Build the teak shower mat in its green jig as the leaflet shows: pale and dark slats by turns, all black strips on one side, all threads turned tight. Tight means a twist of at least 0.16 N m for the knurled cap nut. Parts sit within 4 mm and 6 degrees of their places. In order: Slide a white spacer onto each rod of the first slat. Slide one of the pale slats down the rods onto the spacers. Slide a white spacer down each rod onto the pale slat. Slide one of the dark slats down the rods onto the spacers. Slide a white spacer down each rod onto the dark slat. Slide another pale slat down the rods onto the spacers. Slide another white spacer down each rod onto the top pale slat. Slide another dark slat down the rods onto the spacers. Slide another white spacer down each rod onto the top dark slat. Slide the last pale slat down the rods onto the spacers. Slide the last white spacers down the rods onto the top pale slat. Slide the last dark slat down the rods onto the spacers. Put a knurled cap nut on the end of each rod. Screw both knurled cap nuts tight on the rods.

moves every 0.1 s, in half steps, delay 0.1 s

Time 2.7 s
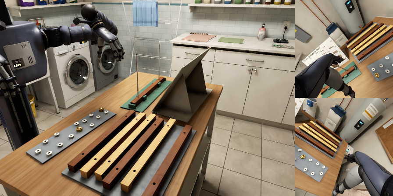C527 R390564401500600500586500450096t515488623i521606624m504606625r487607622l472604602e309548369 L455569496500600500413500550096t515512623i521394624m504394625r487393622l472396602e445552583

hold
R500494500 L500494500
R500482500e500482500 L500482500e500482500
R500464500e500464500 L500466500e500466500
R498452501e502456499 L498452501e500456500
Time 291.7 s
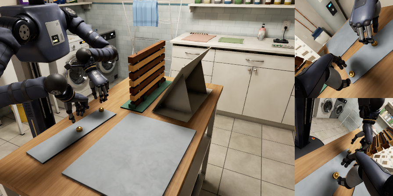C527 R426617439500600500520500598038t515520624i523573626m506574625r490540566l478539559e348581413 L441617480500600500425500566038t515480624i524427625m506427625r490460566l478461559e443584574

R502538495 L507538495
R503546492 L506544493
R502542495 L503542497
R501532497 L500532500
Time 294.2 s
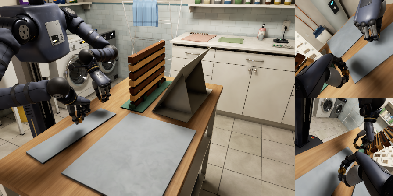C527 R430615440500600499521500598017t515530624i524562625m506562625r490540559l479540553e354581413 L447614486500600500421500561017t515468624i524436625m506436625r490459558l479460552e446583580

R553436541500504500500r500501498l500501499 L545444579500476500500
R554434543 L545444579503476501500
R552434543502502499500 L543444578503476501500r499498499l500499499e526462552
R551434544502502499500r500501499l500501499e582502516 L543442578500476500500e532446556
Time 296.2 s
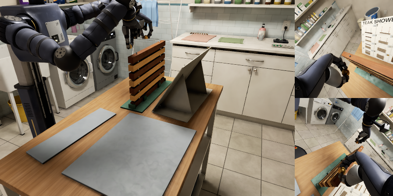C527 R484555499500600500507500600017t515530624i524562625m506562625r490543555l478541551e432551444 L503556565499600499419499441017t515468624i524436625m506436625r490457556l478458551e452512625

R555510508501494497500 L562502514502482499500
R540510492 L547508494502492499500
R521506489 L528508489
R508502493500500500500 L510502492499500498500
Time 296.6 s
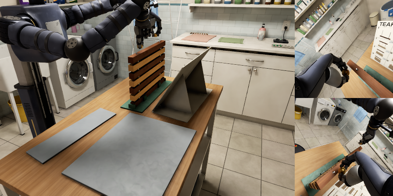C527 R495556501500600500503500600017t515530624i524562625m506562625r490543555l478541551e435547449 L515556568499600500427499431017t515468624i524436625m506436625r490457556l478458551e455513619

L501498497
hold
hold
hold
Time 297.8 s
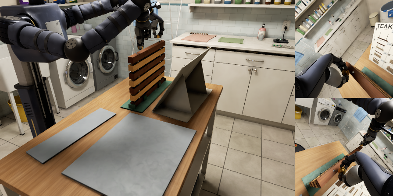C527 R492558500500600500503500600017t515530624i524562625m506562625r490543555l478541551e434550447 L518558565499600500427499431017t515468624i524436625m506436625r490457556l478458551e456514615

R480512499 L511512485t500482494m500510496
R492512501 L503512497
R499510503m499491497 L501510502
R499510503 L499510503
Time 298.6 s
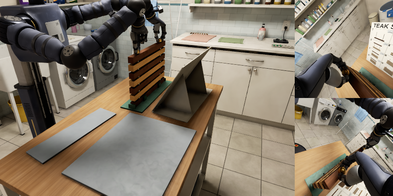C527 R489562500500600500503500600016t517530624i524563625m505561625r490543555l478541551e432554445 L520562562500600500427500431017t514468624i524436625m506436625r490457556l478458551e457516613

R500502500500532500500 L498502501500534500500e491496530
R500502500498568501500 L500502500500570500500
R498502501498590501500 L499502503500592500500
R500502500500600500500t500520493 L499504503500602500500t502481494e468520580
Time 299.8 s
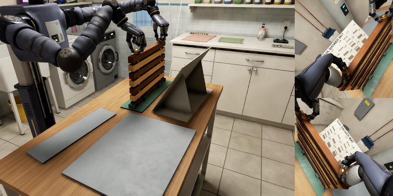C527 R489562500500600500598500479016t515530624i524562625m505561625r490543555l478541551e432550443 L520562563500600501449499586017t516468624i524436625m506436625r490457556l478458551e451529633

R502502499501578502500e526414526 L501504502498580501500
R502502499500552500500e514436518 L500504500498552501500
R502502499500520500500 L500504500500520500500e508502484
hold
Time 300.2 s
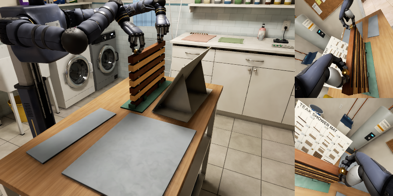C527 R489562500500600500578500437016t515530624i524562625m505561625r490543555l478541551e435538447 L520562563500600499494501600017t515468624i524436625m506436625r490457556l478458551e455531625

hold
Rt502519494i498490497m500493497 L502504499501500502500t501483494i499509497m499509496
Rt501508498i499495499m500497499 Lt500492498i499504499m500504499
Rt500499500i500501500m500501500 Lt500501500i500499500m500499500
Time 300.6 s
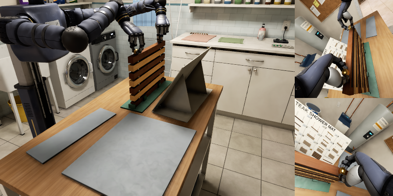C527 R489562500500600500578500437017t514530624i524562625m505561625r490543555l478541551e435538447 L520562563500600500495501600017t515468624i524437625m506436625r490457556l478458551e455531624

Rt500498500i500502500m500502500 Lt500502500i500498500m501498500
Rt500498500i500503500m500503500 Lt500502500i500497500m500497500
Rt500497500i500504500m500504500 Lt500503500i500496500m500496500
Rt500493500i500507500m500508500r500499502l500499501 Lt500507500i500493500m500493500r500501502l500501501
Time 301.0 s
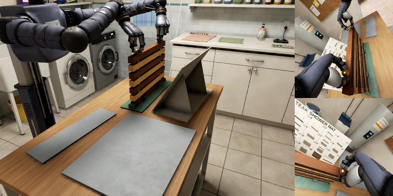C527 R489562500500600500578500437022t514527624i524565625m505564625r490543555l478541551e435539447 L520562563500600500495500600023t515471624i524434625m506433625r490457556l478458551e455531624

Ri500506500r500498506l501498505 Li500496500m500495500r500502506l501502505
Rt501497500m501505500r500498504l500499504 Lr500501504l500501504
Rr501497504l501499503 Lt500502500r500503504l500500504
Rr501498504l500500502 L500498500r500502504l500501504
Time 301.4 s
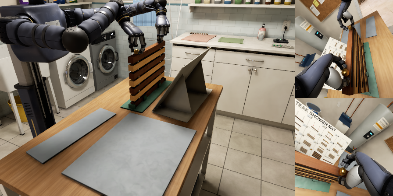C527 R489562500500600500578500437035t515521624i524571626m506571625r490541560l478540555e435538447 L520562563500600500494500600034t515477624i524429625m506428625r490459560l478460555e455531624

R500498500500476500500e489470472 L500496500500476500500l501501504
R500496500500444500500r500500502l500500502e472450442 L500496500502444499500i500499500
R497494497500424500500r499501503l501499503e460468430 L497494499502422499500r500499502
R495496498502414499500 L497494497499414498500
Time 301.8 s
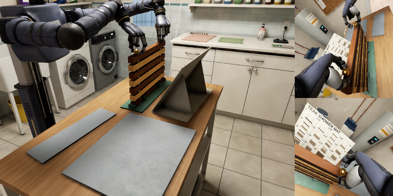C527 R490562500499600499592500461035t515521624i524571626m506572625r491539564l478539557e430532437 L521562563500600501467499594035t515478624i524428625m506428625r490461564l479461559e452530632

R497498499502412499500e465530447 L499498498497410499500l500500501e476476536
R502496499500410500500 L501498497498410501500
R500502500500410500500 L499502498498410501500e499480498
R500502500502406499500 L499502498500404500500e514496477
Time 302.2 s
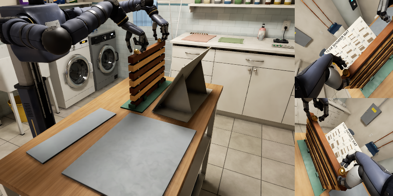C527 R489561500499600499596501527035t515521624i524571626m506572625r490540566l479539559e424537428 L520562563500600500415499552035t515478624i524428625m506428625r490460566l478461560e449525636

R500498500503402501500 L501498497500398500500
R501498497503400501500 L501498497500396500500
R502500499502398499500 L501498497500396500500e533472424
R502502499502404499500 L502502499501402502500e528468421
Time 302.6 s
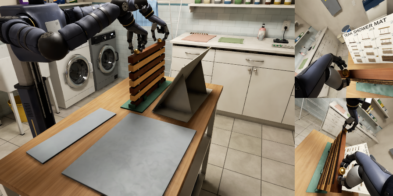C527 R489561500499600499552501585035t515521624i524571626m506572625r490540566l479539559e425541430 L520561563500600499402500478035t515478624i524428625m506428625r490460566l478461560e454522624

R500504500502416499500 L500502500503414501500
R499502503500444500500 L498502501503442501500
R499500503500478500500 L498502501501476502500
hold
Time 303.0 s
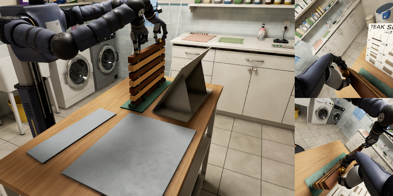C527 R489562500500600500503500600035t515521624i524571626m506572625r490540566l479539559e430541437 L521562563500600500427500432035t515478624i524428625m506428625r490460566l478461560e458520613

hold
hold
L499500498
hold
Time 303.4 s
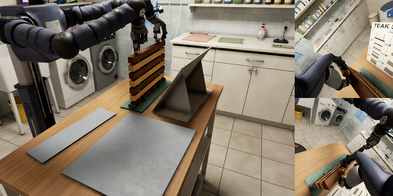C527 R489562500500600500503500600035t515521624i524571626m506572625r490540566l479539559e430541437 L520562563500600500427500431035t515478624i524428625m506428625r490460566l478461560e458520613

R501502497 L499500498
L499500498
hold
hold
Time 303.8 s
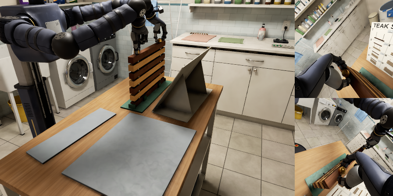C527 R489562500500600500503500600035t515521624i524571626m506572625r490540566l479539559e430541437 L520562562500600500427500431035t515478624i524428625m506428625r490460566l478461560e458520613

Rt500501500i500498500m500498500 Lt500498500i500501500m500501500
Rt500509500i500494500m500490500 Lt500490500i500509500m500509500
Rt500511500m500489500 Lt500489500i500511500m500511500
Ri500494500m500495500 Lt500497499i500501500m500501500
Rt500503500i500494500 Lt501493498i499502499m500502499r500500498l501500498
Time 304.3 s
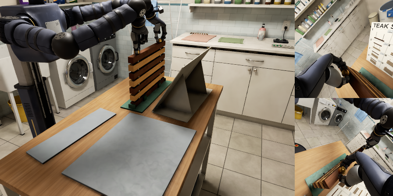C527 R489562500500600500503500600020t515529624i524565626m506564626r490540566l479539559e430541437 L520562562500600500427500431021t515471625i524436625m506435625r490460566l478461560e458520613

Ri499498499m500497498r500500499 Lt501487496i499503498m500505497r500500497
Rt501507498i499497499m500494498r500500497l500501498 Li499505499m500506498l501500497
Rt501508497i499496498l501500497 Lt501492498i500502500m500504499r500500497
Rt501509497i499494498m499493498r500500497l501500497 Lr500500497l501500497
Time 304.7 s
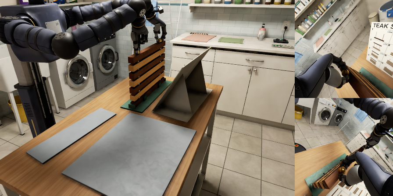C527 R489562500500600500503500600019t515530624i524564625m507563625r490540564l479539558e430541437 L520562562500600500427500431019t515469624i523436625m506435625r490460563l479461557e458520613

R500500500500524500500r500500497l501501497 L500500500500524500500
R500500500500556500500i499495499r500500497l501500498 L500500500500556500500r500500497l500500498
R497500499500580500500r500500497l500500498 L498500501500582500500t500491498i499503499m500504499l500500498e475506571
R498500501500594500500t501510497r500501497l500500498 L499500503500596500500t499490497i499504499m500505498r500499497l500500498
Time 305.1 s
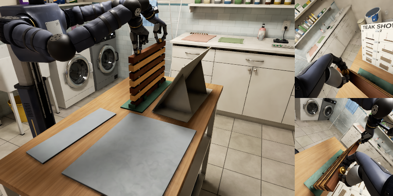C527 R489562500500600500539500592018t515530624i524564625m506562625r490540561l479539554e425542430 L520562562499600500407499463018t517469624i523436625m506435625r490460559l479461554e455521622

R498500501500600500500t501512497i499494499m500494498l500500498 L499500503500602500500t499488497i499505499m500506498l500499498
R500500500500602500500t502513496i499493498m500493497r500501497l500501498e490486487 L501500502498604501500
R502500499500598500500r500501498 L503500501497600499500r500499499l500499499
R500500500500592500500t502513497 L502500499497596499500t498488496l500499499
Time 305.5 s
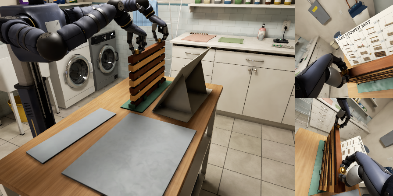C527 R489562500500600500592500540017t515530624i524563625m506562625r490541557l478540552e423539427 L520562562499600501408499539017t517468624i523437625m506435625r490459557l478460552e449526635

R500500500500590500500m500493498r500501499l500501499 L502500499498592501500r500499499e500520504
R500500500498590501500 L502500499498590501500
R500500500498590501500 L502500499498590501500
R501500502498586501500r499501499l500501500 L502502499498588501500r499498499l500499499
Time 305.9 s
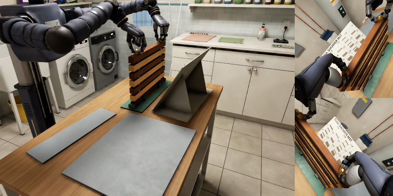C527 R489562500500600500596500473017t515530624i524563625m506562625r490542556l478541551e430535436 L520562563500600501454499589017t516468624i523437625m506435625r490458556l478459551e451530632

R501500502498580501500e529448555 L501500497498582501500e518510471
R500500500498554501500e518442538 L498500496500558500500
R500500500498522501500 L500500496501526502500e515500468
R500500500501506502500i499494498e502494506
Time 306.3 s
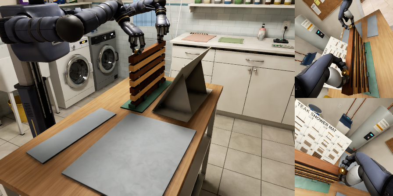C527 R489562500500600499578499437017t515530624i524563625m506562626r489543556l478542551e434528444 L521562563500600500494500600017t516468624i523437625m506435625r490457555l478458550e456531624

Rt502509498i500496499m500495498e501494502 L498500496
hold
hold
Rt501510497i499495499m500494498
R500500500t501507498i499497499m500496498 Lt499492498i500502499m500504499
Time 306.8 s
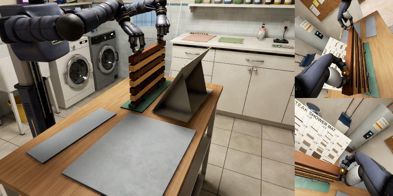C527 R489562500500600500578500437018t515530624i524564625m506562626r489543556l478542551e434527444 L520562563500600500494500600018t516469624i523437625m506435625r490457555l478458550e456531624

Rt500502500i500499500m500499500 Lt500498500i500501500m500501500
Rt500499500i500501500m500501500 Lt500501500i500499500m500499500
Rt500498500i500503500m500502500 Lt500502500i500497500m500497500
Rt500497500i500504500m500504500 Lt500503500i500496500m500496500
Rt500495500i500505500m500507500r500500501l500500501 Lt500505500i500494500m500494500r500501501l500500501
Rt500494500i500505500m500508500r500500503l501498503 Lt499506500i500495500m500496500r500502504l501502504
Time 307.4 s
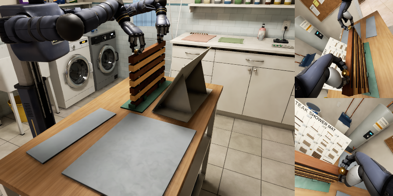C527 R489562500500600500578500437025t514527624i524567626m506566626r489543556l478542551e434527444 L520562562500600500494500600025t516473624i523434625m506432625r490457555l478458550e456531624

Rt501495500r500499503l501497504 Lt499505500i500496500l501503504
Rt501498500r500498506l500499504 Lr500502506l500501503
Rr500499504l500500502 Lt500501500r500500504l501502503
R500498500500490500500r500500504l500500502e494490492 L500498500500490500500r500500504l501502503
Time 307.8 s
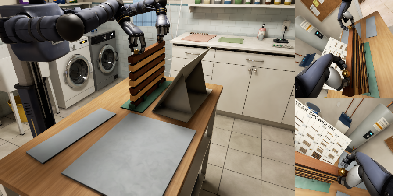C527 R489562500500600500578500437035t515521624i524571626m506572626r490541561l478540555e434527444 L520562562500600500494500600035t515478624i523429625m506429625r490460561l478460555e456531624

R500496500500460500500m500499500r500500502e477474464 L500496500500460500500r500499503l501501503
R497496499500432500500r500500502l501500502 L499494503500432500500r500500502
R496496500500418500500r500500502 L496494502500416500500r500500502
R497496499502412499500l501500502 L497496497499412498500l500500501
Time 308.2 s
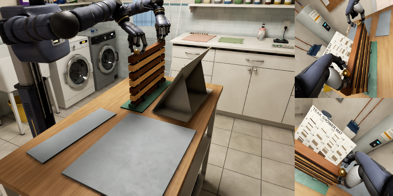C527 R489562500499600499595500469035t515522624i524571626m506572626r490541564l478540558e428525435 L521562563499600501459499591035t515478624i523429625m506429625r490459565l479462558e451530633

R501500497502412499500r500499501 L498500496499410498500r500501501
R501502497502412499500 L501502497500410500500l500499501
R501500497501410502500l500499501 L502502499500408500500
R499500498500406500500 L500500500500404500500e518486469
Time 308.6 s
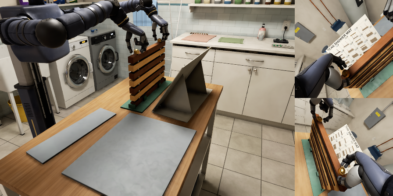C527 R489562500499600499594501535035t515522624i524571626m506572626r490540566l479540559e422531426 L520562562500600501410500544035t515478624i523429625m506429625r490460566l478461559e449525635

R500500500502404499500 L500498500498402501500
R502500499503404501500 L502500499500400500500
R502500499503404501500 L502500499501400502500e532476424
R502502499502412499500 L500504500501408502500e527474424
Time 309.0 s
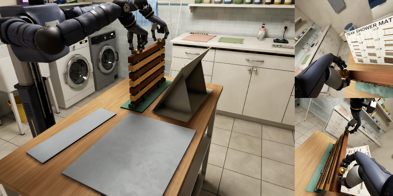C527 R489561500500600499547501589035t515522624i524571626m506571626r490540566l478539560e425536429 L520561562500600499404500471035t515478624i523429625m506429625r490460566l478461559e455522622

R500504500502424499500 L500504500503422501500
R499504503500454500500 L498502501503454501500
L496502502501484502500
R498498501499498498500
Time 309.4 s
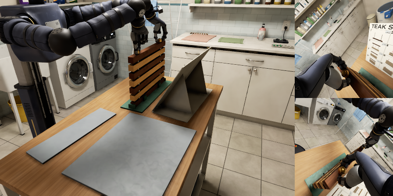C527 R489562500500600500503500600035t515522624i524571626m506571626r490540566l478539560e429537435 L521562562500600500427500432035t515478624i523429625m506429625r490460566l478461559e458520613

L497500499
hold
Rt500504500i500495500m500495500 Lt500496500i500503500m500504500
Rt500511500i500494500m500494500 Lt500489500i500510500m500510500
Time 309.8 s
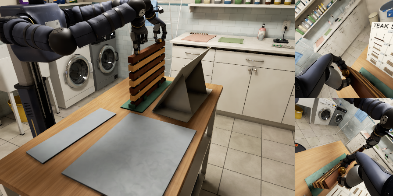C527 R489562500501600500503500600034t515522624i524571626m506571626r490540566l478539560e429537435 L520562562500600500427500431035t515478624i523429625m506429625r490460566l478461559e458520613

Ri500494500m500494500 Lt500496499i500501500m500501499
Rt500504500i500494500m500494500 Lt500499500i500501500m500502500
Ri499498499m500498499 Lt500501500i500504500
Rt501506498i499497499m500497498r500500499l501501499 Lt500502501i500504501m500499501
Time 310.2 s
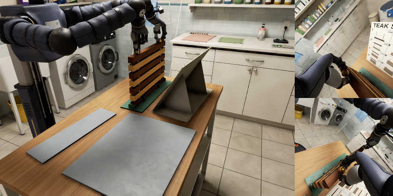C527 R489562500501600500503500600020t515529625i524565626m506564626r490540566l478539560e429537435 L520562562500600500427500431025t515473624i523433625m506433625r490460566l478461559e458520613

Rt501513496i499495498m500496497r500500497l501500497 Li500504500
Rt501514496i499494498m500495498l501500497 Lt500496499i500500499m500502499
Ri499493498m500494498r500500497l501500497 Lt501490498i500503499m500506499r500499498l501500498
Rr500500497l501501497 Lt501485496i499505498m500508498r500500497
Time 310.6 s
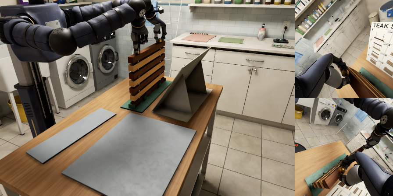C527 R489562499500600500503500600018t515531624i524565625m506564625r490540563l479539557e429537435 L520562562499600500427500431021t515472624i524436625m506434625r490460566l478461559e458520613

Lt501490497m500505498r500500497l501500497
Rt502513496r500500497l500500498 Lt501489497i499505499m499506498r500500497
R498498501500506500500t501509498i499495499m499496499r500501497l500500498 L500498500500506500500r500500497l501500498
R500498500500532500500l500500498 L500498500500534500500r500500497l500500498
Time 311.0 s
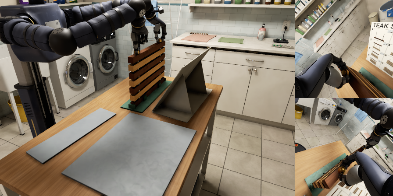C527 R489562500500600500503500600018t515531624i524564625m507563625r490540560l479540554e429537435 L520562562499600500427500432018t515469624i523438625m506436625r490460562l479461556e458520613

R500500500500564500500r500501498l500501498 L498498501500564500500t500489497i500506498m500506498r500500497l500500498
R498500501500584500500r500501498 L497500503500584500500t500488497m500507498l500500498e472506574
R498500501500592500500 L497500503498594501500t499487497r500499497l500499498
R498500501500596500500t502511497r500501499l500501499 L498500501498598501500l500499498
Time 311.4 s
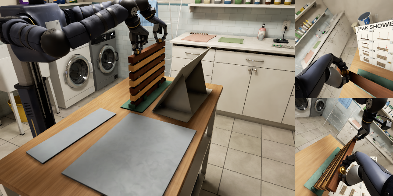C527 R489562499500600499551500586018t515530624i524564625m506563625r490541557l478541552e422536426 L520562562499600501403499477017t516470624i524438625m506436625r490460559l479460553e453522627

R501500502500596500500t502512496i499494498m500495498r500501499 L500500500498600501500t499487496
R503500501500594500500t502514496i499493498e509490511 L501500502499598498500e481520538
R503500501500592500500r499502499 L501500502497594499500m500507497r500499499l500499499
R503500501500590500500 L503500501498590501500
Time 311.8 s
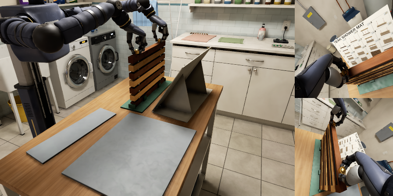C527 R489562499500600499595500531018t514530624i524564625m506563625r490542556l478542551e423532427 L520562562500600501413499549017t516469624i524438625m506436625r490459557l478459552e449527636

R501500502500590500500e534470546 L503500501498590501500
R501500502500590500500e535464553 L503500501498590501500r499499499
R501500502500586500500 L500500500500588500500
R501500502499578503500e531468561 L500500500500580500500
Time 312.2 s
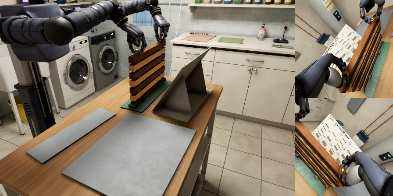C527 R489562500501600500593499464018t514531624i524564625m506563625r490543556l478542551e431526438 L520562562500600501463499593017t515469624i524438625m506436625r490458556l478458551e453531629

R502500499499552503500 L499500498498554501500
L499500498
hold
hold
